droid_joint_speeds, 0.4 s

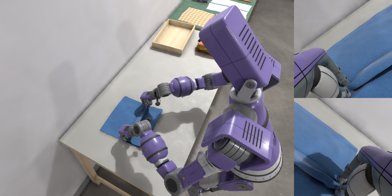R joints 46 27 -46 97 11 -70 47, 518 -117 22, 1 0 -100, 100 0 1, 0, tips 15 36 125, 21 51 126, 3 50 125, -13 49 122. L joints 39 22 -33 97 9 -71 36, 518 127 22, 0 0 -100, -100 0 0, 0, tips 15 -35 125, 21 -51 126, 4 -50 126, -13 -49 122. Torso joints 484. Base. Camera 167 597 1091, 27 -56 -78, -90 -43 0

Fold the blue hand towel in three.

[-0.02, 0.01, 0.00, 0.02, -0.01, -0.01, 0.01, 0.38, -0.009, -0.147, 0.035, 0.003, 0.120, 0.013, 0.000, 0.088, 0.007, 0.001, 0.065, -0.002, -0.02, 0.01, 0.00, 0.01, -0.01, 0.01, 0.00, 0.40, -0.011, 0.147, 0.035, 0.002, -0.117, 0.013, -0.002, -0.091, 0.009, 0.002, -0.055, -0.004, 0.000, 0.000, 0.000, 0.000]
